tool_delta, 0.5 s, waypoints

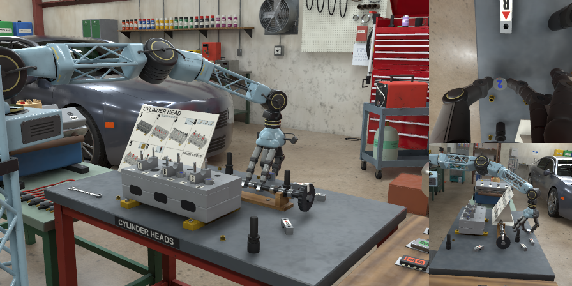R 218 481 1688, 0 100 1, -61 1 -79, 24, tips 0 -26 175, 30 107 170, 0 21 177, -30 109 168. Camera 524, 0 21 98, 100 0 0

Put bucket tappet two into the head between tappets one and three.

R482544422499500500485t500522492i500490505m500466484r500487508
